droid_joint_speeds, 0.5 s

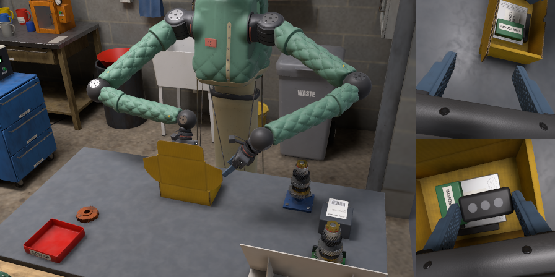R joints 62 34 -91 117 34 -84 86, 674 -25 948, 45 0 -89, 0 -100 0, 65. L joints 67 56 -82 99 110 -58 -58, 769 221 1044, -3 -65 -76, -100 0 4, 73. Torso joints 864. Base. Camera 2141 638 2032, -81 -29 -51, -32 95 -4

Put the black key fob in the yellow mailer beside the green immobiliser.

[-0.09, -0.03, -0.07, -0.13, -0.13, 0.14, 0.02, 0.50, 0.00, 0.00, 0.00, 0.00, 0.00, 0.00, 0.00, 0.34, -0.004, 0.000, 0.000, 0.000]
